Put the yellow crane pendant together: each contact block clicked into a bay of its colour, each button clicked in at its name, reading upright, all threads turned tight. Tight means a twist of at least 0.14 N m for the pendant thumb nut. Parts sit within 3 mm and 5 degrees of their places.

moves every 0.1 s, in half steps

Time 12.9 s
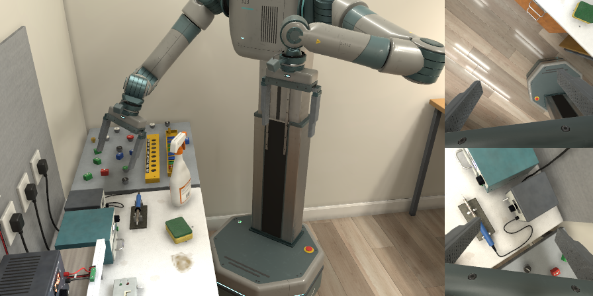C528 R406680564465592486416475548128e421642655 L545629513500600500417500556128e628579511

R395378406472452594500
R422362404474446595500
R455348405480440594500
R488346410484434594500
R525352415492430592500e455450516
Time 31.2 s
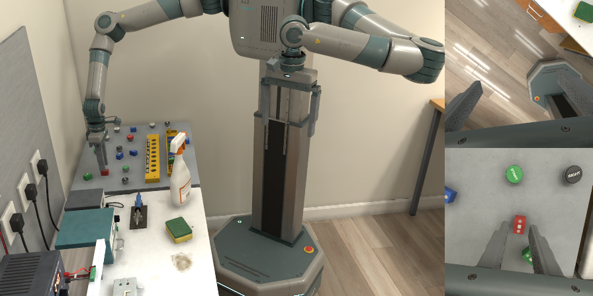C528 R374728630500600500503500400033e389594681 L545628513500600500417500556128e628579511

R504538501
R502526501
hold
R502502501
hold
hold
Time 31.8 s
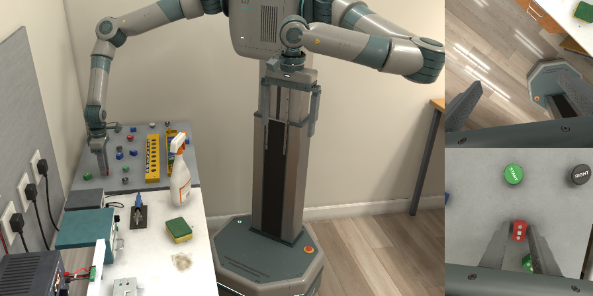C528 R375734630500600500503500400033e390598679 L545628513500600500417500556128e628579511

R502498501500500500467
hold
hold
hold
R501482502
R501454502
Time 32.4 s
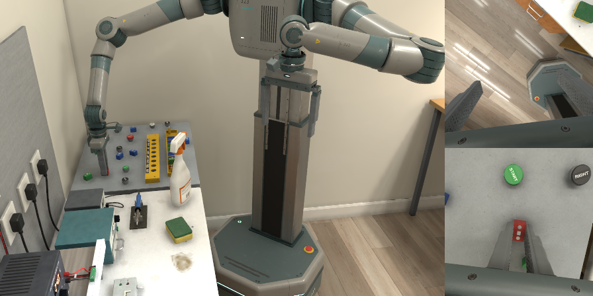C528 R375734630501600500503500400019e390598679 L544629513500600500417500556128e628579511

R511428503
R531416505e486442536
R564428510500498500500
R596456515500496500500
R625482519502494499500
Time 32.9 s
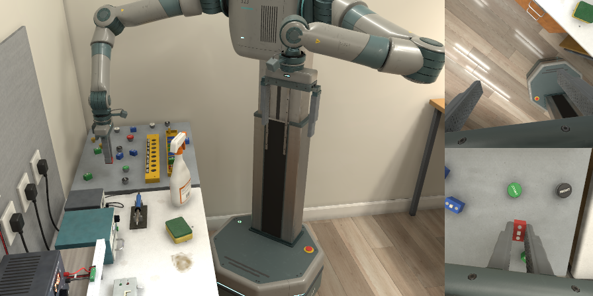C528 R383719631500600500504500400019e387588687 L545628513500600500417500556128e628579511

R640496521500494500500
R649498523499494498500
R650498522499494498500
R651498524499492498500
R649500525
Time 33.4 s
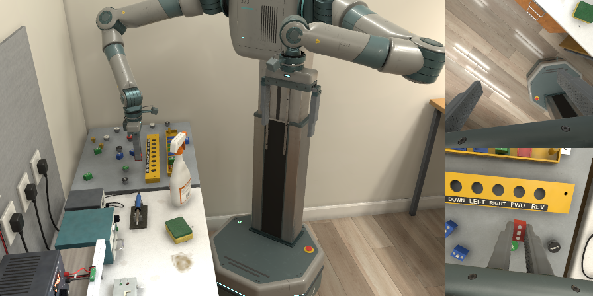C528 R414719635500600500508500400019e389591690 L545628513500600500417500556128e628579511

R647500523500494500500e509544474
R640498521500494500500
R620504519500494500500
R596516515
R564520510
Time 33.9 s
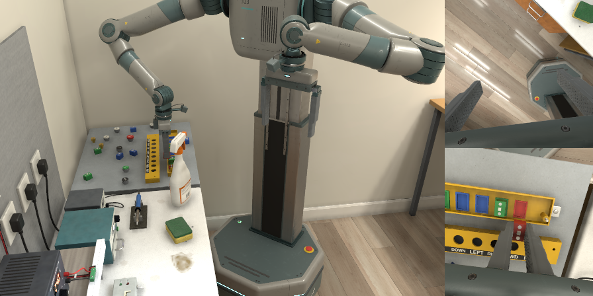C528 R442720639499600500513500401019e391602685 L545629513500600500417500556128e628579511

R533514507499498498500
hold
hold
hold
hold
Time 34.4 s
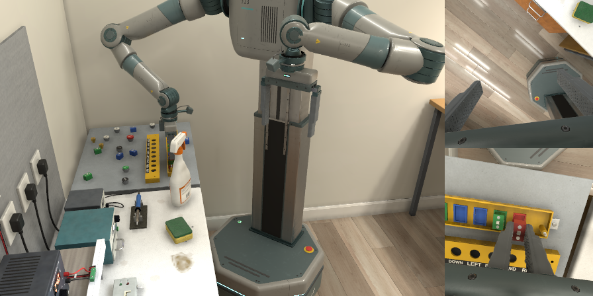C528 R446722640500600500514500401019e392605684 L545629513500600500417500556128e628579511

hold
R500500500
R498500501
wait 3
R501518502
R501536502
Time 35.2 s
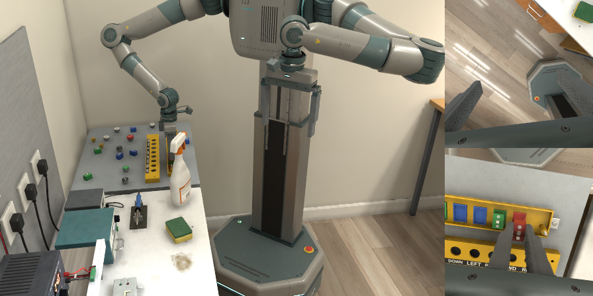C528 R446723640500600500513500401019e392605684 L545629513500600500417500556128e628579511

R501546502
R501542502
R501530502
R502522501
R501520502
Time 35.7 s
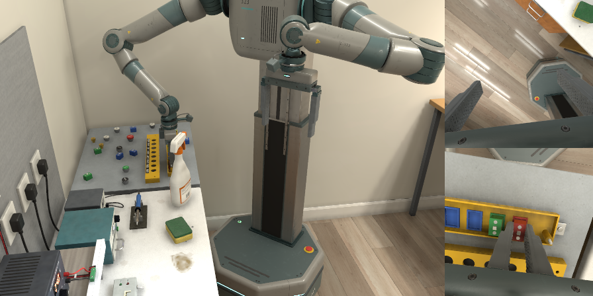C528 R446731640500600500513500401019e394610682 L545629513500600500417500556128e628579511

R502526501
R501528502
R501532502
R501534502
R501534502500500500500
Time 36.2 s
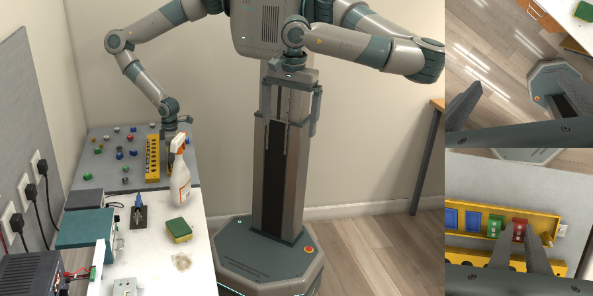C528 R446732640500600500513500401019e395611681 L545629513500600500417500556128e627579511

hold
hold
hold
R501522502
R501510502
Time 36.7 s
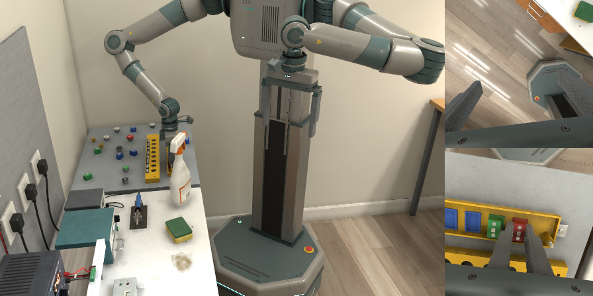C528 R446733640500600500513500401019e395611681 L545629513500600500417500556128e627580511

R501502502
R501494502
R501492502
hold
hold
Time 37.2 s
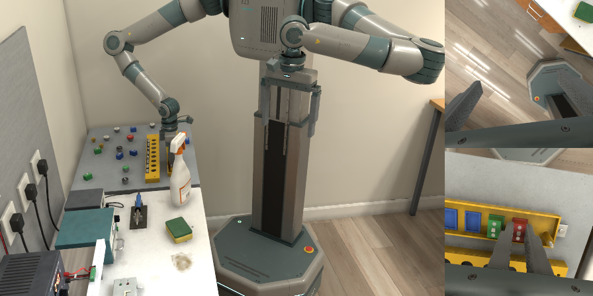C528 R446733640500600500513500401019e395611681 L545628513500600500417500556128e628580511

hold
hold
R501492502500500500510
R501492502500500500508
hold
hold
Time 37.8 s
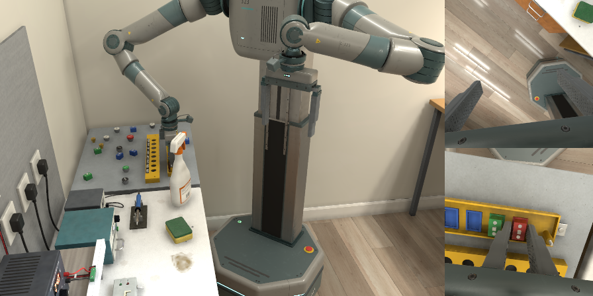C528 R446732640500600500513500401027e395610681 L545628513500600500417500556128e628579511

R502496501
R501474502
R499446502e486466508
R484424511500506500500e479446529
R466422525500514500521e477434550
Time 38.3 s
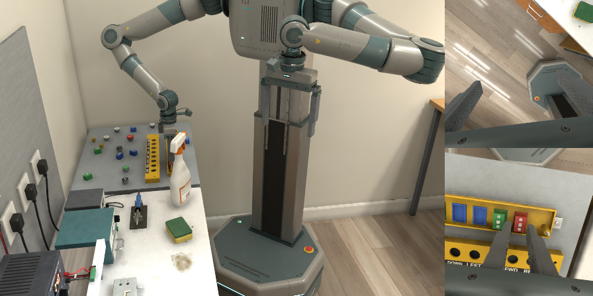C528 R444723641500600500512500401027e393606683 L545628513500600500417500556128e628579511

R436446546500526500500
R412472562500536500500
R391492574500544500500
R381498577500546500500
R378500580500548500500
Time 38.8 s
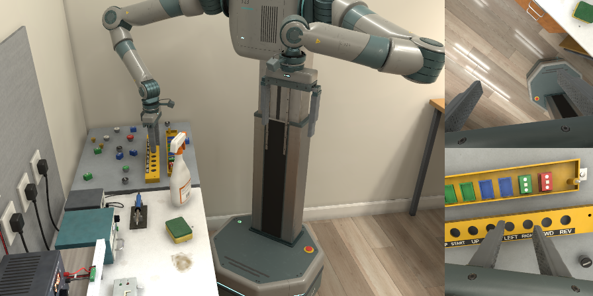C528 R423718655500600500483500401048e391592704 L545628513500600500417500556128e628579511

R378498580500548500500
R382498579500548500500
R390500572501544502500
R411512558501536502500
R436526544501526502500
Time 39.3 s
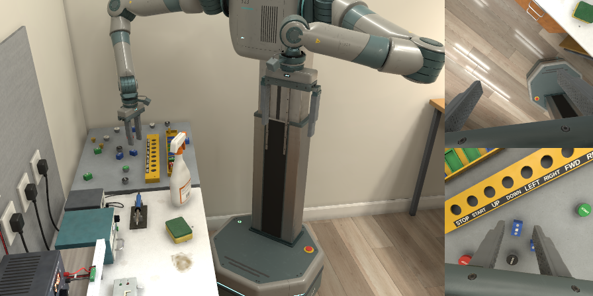C528 R400719670500600500453500412048e394582719 L545628513500600500417500556128e628579511

R466542525e494512481
R486550510
R498538501
hold
R502504501
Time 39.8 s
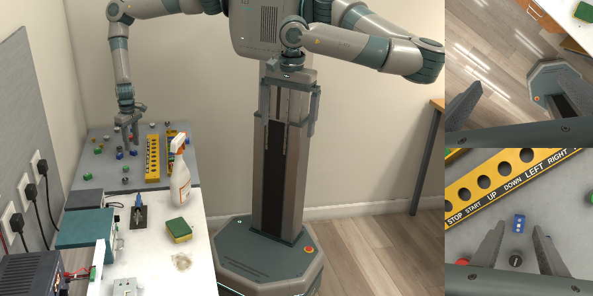C528 R397727672500600500449500414048e393586715 L544629513500600500417500556128e627579511

hold
hold
R502498501
hold
R502508501500500500485
R504526499
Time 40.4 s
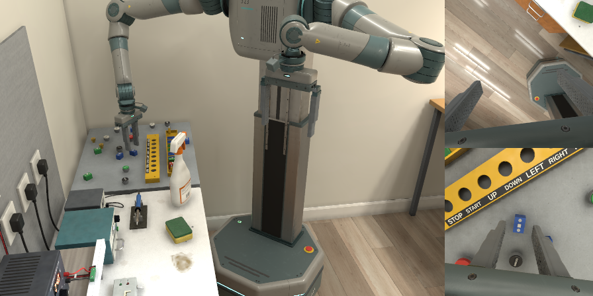C528 R397727672500600500449500414033e393586715 L544628513500600500417500556128e628579511

R504536499
R504536499
R502524499
R502512501
R502504501
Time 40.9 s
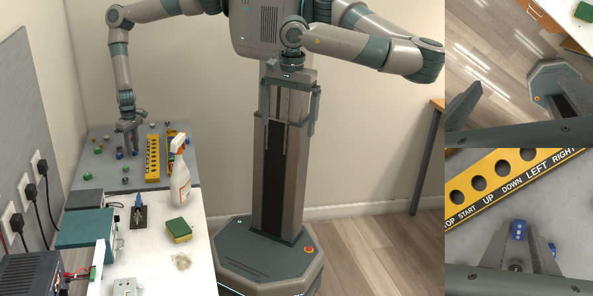C528 R397734672500600500449500414033e393591711 L544629513500600500417500556128e628579511

hold
hold
hold
R500498500498500501467
hold
hold
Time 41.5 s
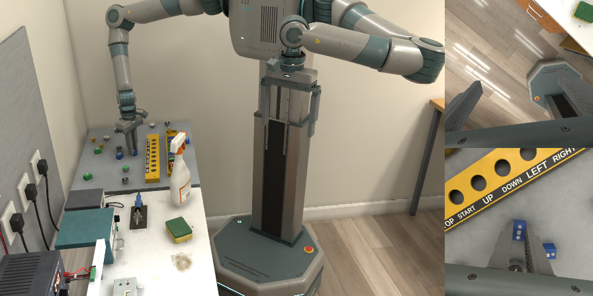C528 R397734672500600500449500414019e393591711 L544628513500600500417500556128e628579511

R502498501
R502482501
R502454501
R513428500500496500500
R533418499500488500500
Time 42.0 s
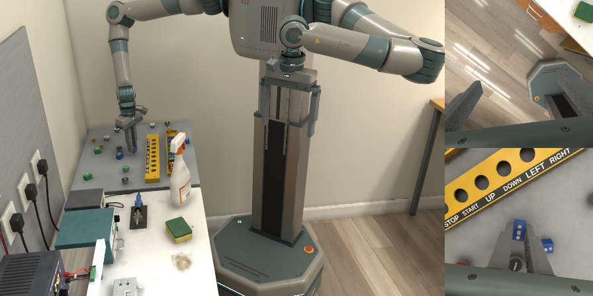C528 R397728672500600500450500414019e393587715 L544629513500600500417500556128e628579511

R562430498500476500500
R595458497500460500500
R620482496500450500500
R636496495502442499500
R641500496501440498500e493538462
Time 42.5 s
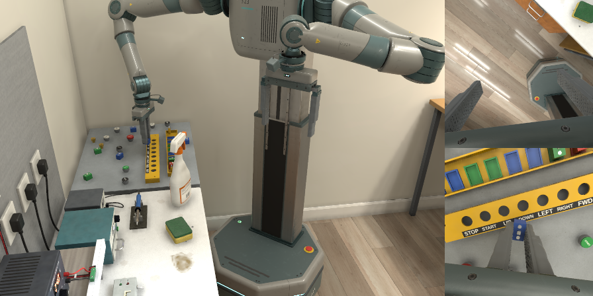C528 R417719671499600500476500403019e394585718 L545628513500600500417500556128e627579511

R639500496499442498500e495546454
R620504496499450498500
R595514497500462500500
R562520498500474500500
hold
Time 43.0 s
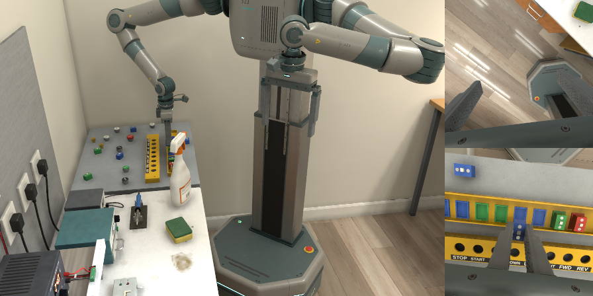C528 R440721670500600500511500401019e394595709 L545628513500600500417500556128e627579511

R511506503
R502500501
hold
hold
R501518502
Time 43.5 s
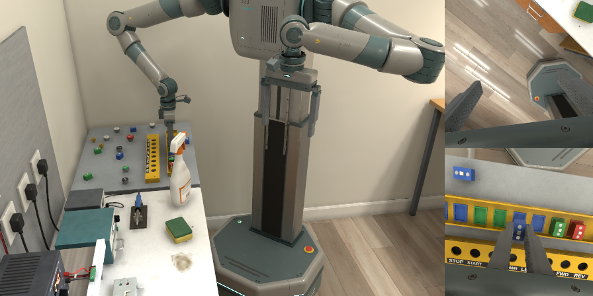C528 R442722670500600500513500401019e394596708 L545628513500600500417500556128e628579511

R501538502
R501548502
R500542500
R500530500
R501520502
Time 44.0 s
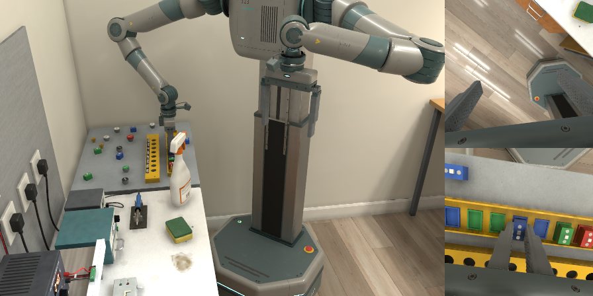C528 R441731670500600500513500401019e395602705 L544629513500600500417500556128e628579511

R502520501
R502524499
R501528502
R501532502
R501534502
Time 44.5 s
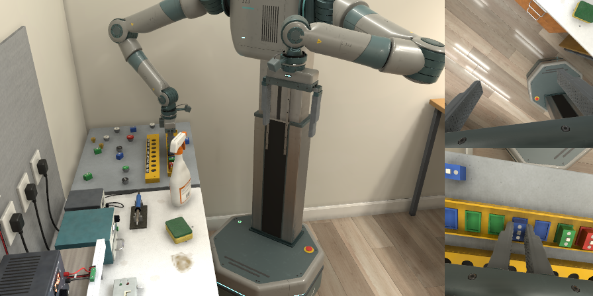C528 R442732670500600500513500401019e395603704 L545629513500600500417500556128e627579511

hold
hold
hold
hold
R501522502
R501510502
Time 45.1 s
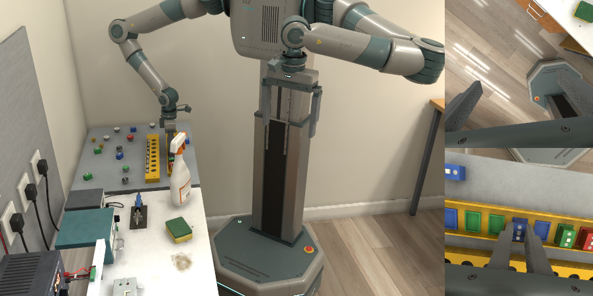C528 R442733670499600500513500401019e395604704 L545629513500600500417500556128e627580511

R501502502
R501494502
R501492502
hold
hold
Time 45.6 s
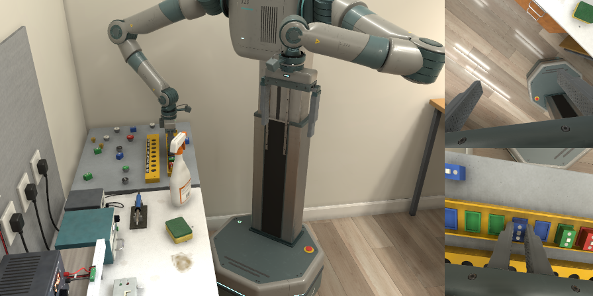C528 R442733670500600500513500401019e395604704 L544628513500600500417500556128e628580511

hold
hold
R501492502499498498510
R501492502499498498508
hold
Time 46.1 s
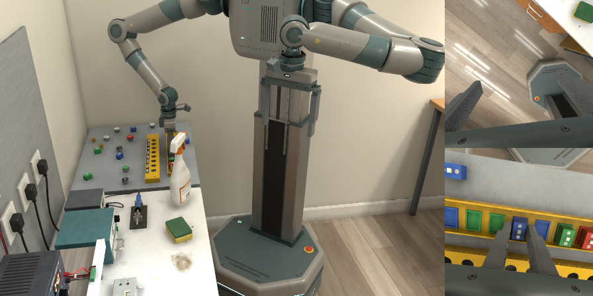C528 R441732670500600500514500401027e395603705 L545628513500600500417500556128e628579511

R502498501500500500500
R502496499
R502474499
R498446501500504500500
R482424503500518500500
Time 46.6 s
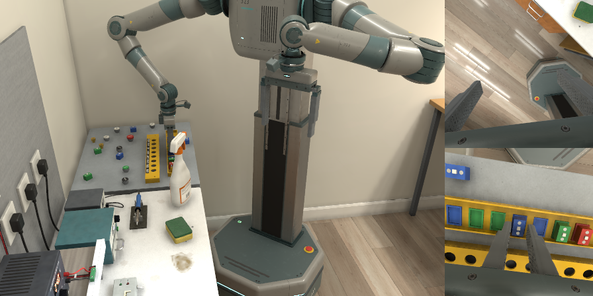C528 R441726670500600500512500401027e395600706 L544629513500600500417500556128e627579511

R456422507500540500521
R421444509500572500500
R388472510500600500500
R365492511500622500500e505446544
R353498512500634500500e504454534
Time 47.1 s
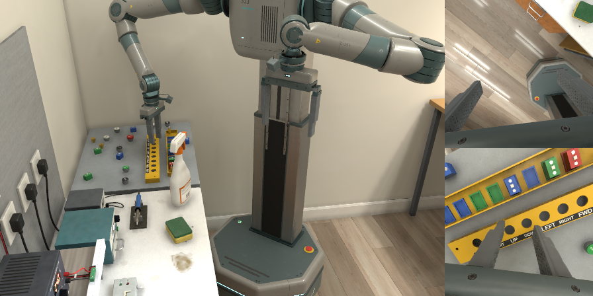C528 R421718672500600500450500413048e395586719 L545628513500600500417500556128e628579511

R350498513500638500500
R348498514501638502500
R348498514501638502500
R350498513501638502500
R348498514501638502500
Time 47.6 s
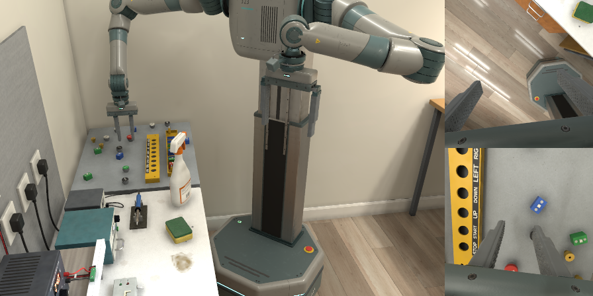C528 R388718675501600500400501499048e396581723 L544628513500600500417500556128e628580511

R350498513501636502500
R355498512501632502500
R365500511501624502500e489518464
R392510509499600502500e487524456
R421524507499572502500
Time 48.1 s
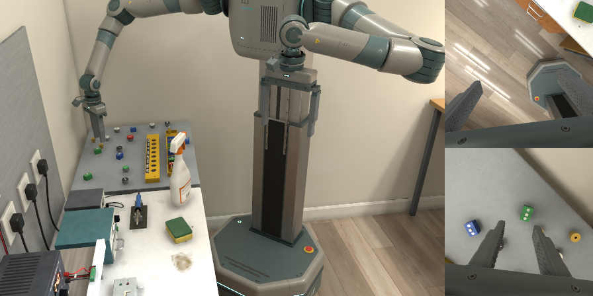C528 R358719677501600500438501579048e394584717 L544628513500600500417500556128e628579511

R457542504501540502500
R482550503501518502500
R498538501
hold
hold
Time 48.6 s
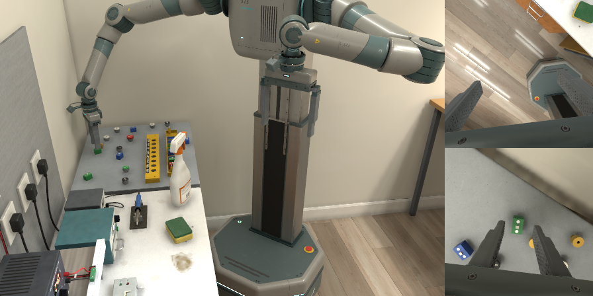C528 R354727677500600500449500586048e393591711 L544628513500600500417500556128e628579511

R502498501
hold
R502500501500500500485
R504516499
R506530498500498500500
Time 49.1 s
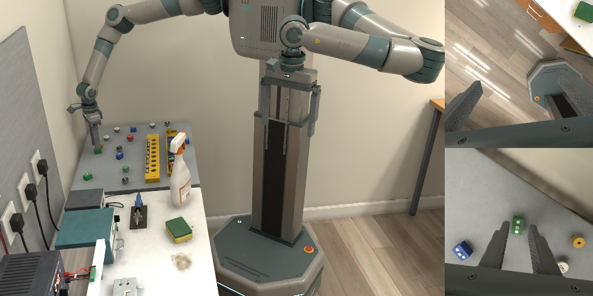C528 R355728677500600500449500586033e393591710 L544628513500600500417500556128e628579511

R506536498
R504530499
R502518501
hold
hold
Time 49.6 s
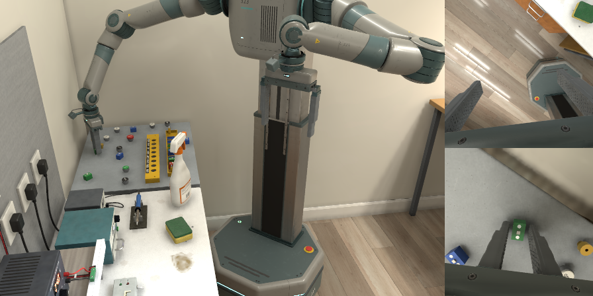C528 R355734677500600500448500585033e393596707 L544628513500600500417500556128e628579511

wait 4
R504496499
hold
hold
hold
R502496501500500500467
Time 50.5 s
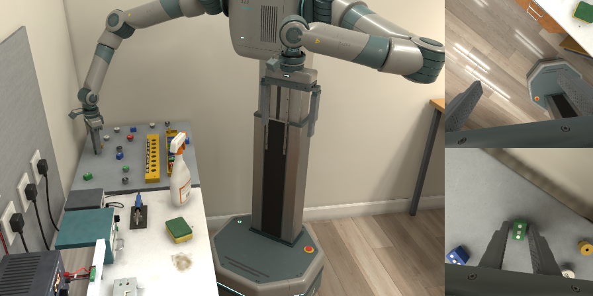C528 R355734677500600500448500585033e393596707 L544628513500600500417500556128e628579511

hold
hold
R502498499
R502494499
R502468499
R504440501
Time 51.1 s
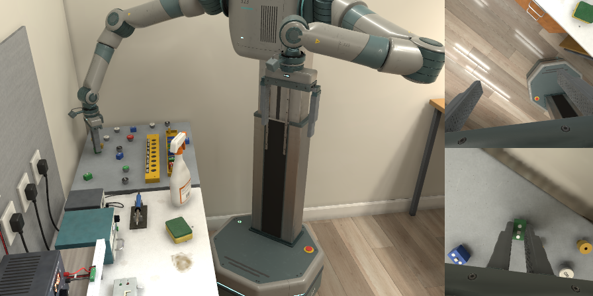C528 R355731677500600500448500585019e393595708 L544629513500600500417500556128e628579511

R521420502500504500500
R547420505500506500500
R583444505500512500500
R614470504500514500500
R637490505499518498500
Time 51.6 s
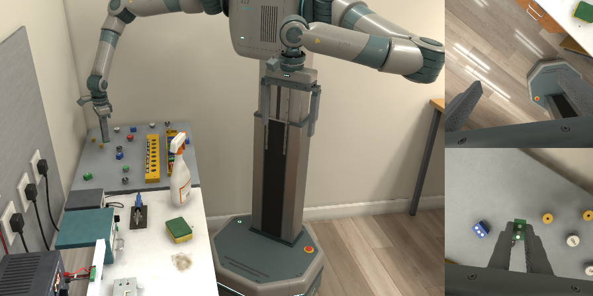C528 R369719677499600500454499589019e394583719 L545628513500600500417500556128e628579511

R647496504499520498500
R652498507499522498500
R654498505499522498500
R654498506499522498500
R654498505499522498500e502512499
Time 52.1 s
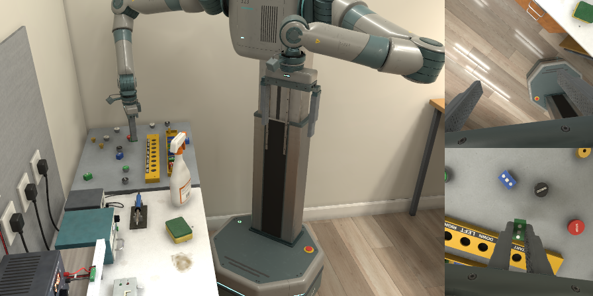C528 R402719678500600500468500595019e397581726 L544628513500600500417500556128e628579511

R652498507500522500500
R650498506500520500500
R646498507500520500500
R635500506499520498500
R612510504498516499500
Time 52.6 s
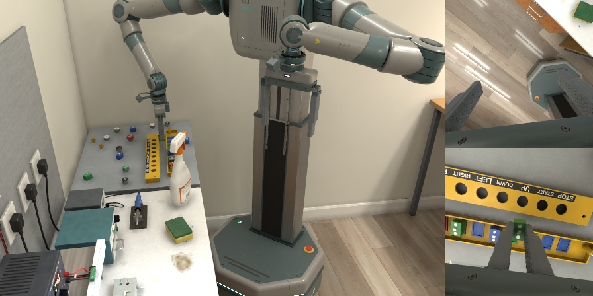C528 R433719679500600500483500598019e397587724 L545628513500600500417500556128e627579511

R580520503499512498500
R547520503500506500500
hold
R507502502
hold
R502498501
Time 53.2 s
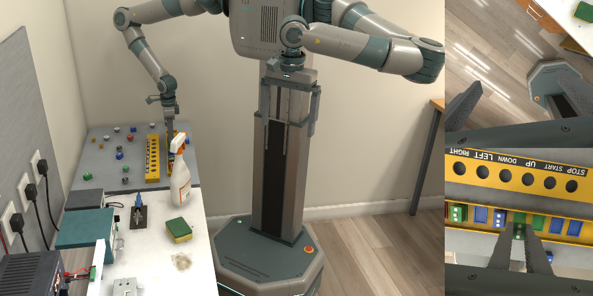C528 R441722680500600500486500599019e398594721 L544629513500600500417500556128e627579511

hold
hold
hold
R501500502
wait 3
R501518502
R501536502500502500500
R501546502e499530475
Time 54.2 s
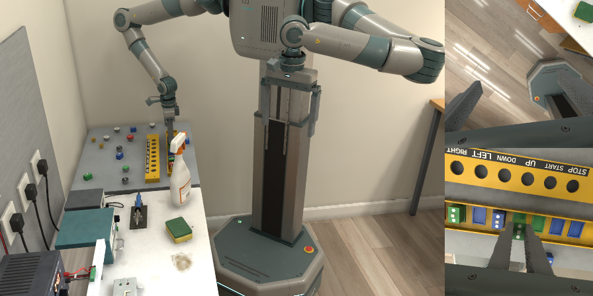C528 R440725680500600500487500599019e398596720 L545628513500600500417500556128e627579511

R501540502
R501530502
R501522502
R502520501
R502524499
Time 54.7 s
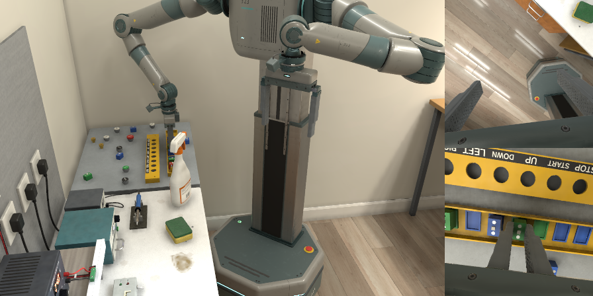C528 R440731680500600500487500599019e398600717 L545628513500600500417500556128e627579511

R502534499
R502540499
R502542501
hold
hold
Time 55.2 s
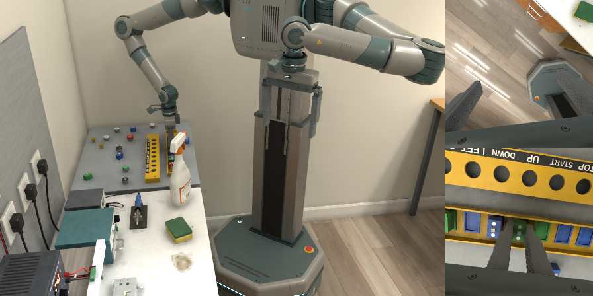C528 R440733680499600500487500599019e399602716 L545629513500600500417500556128e627580511

hold
hold
R501518502
R501510502
R501502502
R501494502
